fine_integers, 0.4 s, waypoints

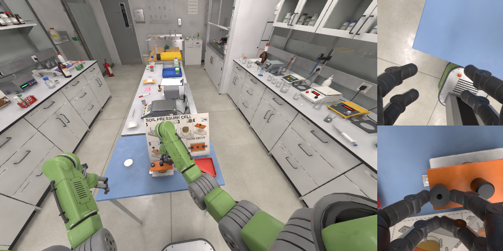R 548 49 97, 0 0 -100, 12 99 0, 20, tips 19 -18 146, 18 18 147, -18 5 144, -18 -5 144. L 399 408 108, 0 0 -100, 33 -94 0, 56, tips 18 37 147, 18 -36 146, -18 -36 146, -18 36 146. Base. Camera 116 -8 771, 73 -9 -68, -12 -99 0
54818,4930,9712,-1912,-31319,47,1961,1860,-1805,14595,1842,1756,14660,-1842,458,14353,-1842,-530,14352,39929,40790,10834,30935,5226,-68,5645,1842,3662,14662,1842,-3583,14645,-1842,-3583,14645,-1842,3581,14644,0,0,0

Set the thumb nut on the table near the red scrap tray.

54876,5352,9906,2078,-31352,66,476,1864,392,13595,1842,-1549,12958,-1842,-1846,12950,-1842,1773,12950,39921,40760,10853,30937,5228,-70,5679,1842,3634,14616,1842,-3619,14649,-1842,-3619,14649,-1842,3617,14648,10,-5,-2
